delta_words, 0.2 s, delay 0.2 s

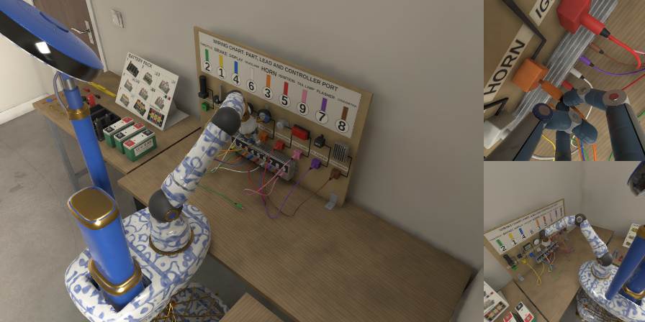R 69 1062 1331, 37 93 6, -54 27 -80, 14, tips 0 29 102, 8 2 134, -8 2 134. Base. Camera 1236, 0 66 75, 100 -1 0

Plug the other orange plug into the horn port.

R right 3 up 1 away 2 tipaway 0 close 14t500500499i489497493m511499493 B500500500
